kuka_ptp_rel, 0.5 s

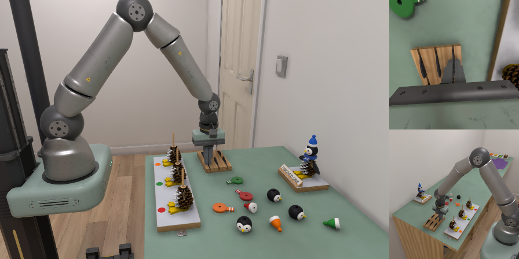R joints -5 32 4 115 -3 34 -82, 498 67 33, 0 0 -100, -100 -4 0, 2. Torso joints 481. Base. Camera 303 -783 485, 16 92 -35, 99 -17 0

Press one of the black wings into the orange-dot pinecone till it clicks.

PTP_REL {A1 0.35, A2 -2.95, A3 0.38, A4 0.30, A5 0.14, A6 2.64, A7 -0.14}
GRIP(3.5)
